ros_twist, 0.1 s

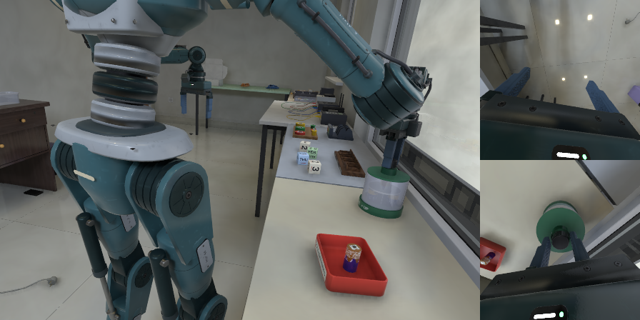R 429 -472 140, -1 0 -100, 96 -30 -1, 38. L 463 218 168, 0 0 -100, 0 100 0, 110. Base. Camera -394 -492 369, 82 48 -33, 52 -85 6

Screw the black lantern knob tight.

right_twist: {linear: {x: 0.007, y: 0.006, z: 0.002}, angular: {x: -0.01, y: 0.01, z: 2.09}}
right_gripper: {position: 0.038}
left_twist: {linear: {x: 0.000, y: 0.000, z: 0.000}, angular: {x: 0.00, y: 0.00, z: 0.00}}
left_gripper: {position: 0.110}
cmd_vel: {linear: {x: 0.000, y: 0.000}, angular: {z: 0.00}}
